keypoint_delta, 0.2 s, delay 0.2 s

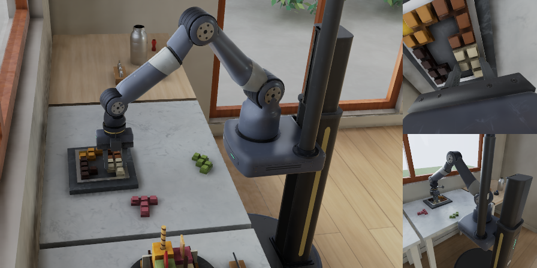R -215 970 1389, 0 100 0, 97 0 23, 45. Base. Camera 1836, 3 52 86, 100 -6 0

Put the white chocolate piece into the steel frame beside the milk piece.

R501504501505501502496501499 B500500500
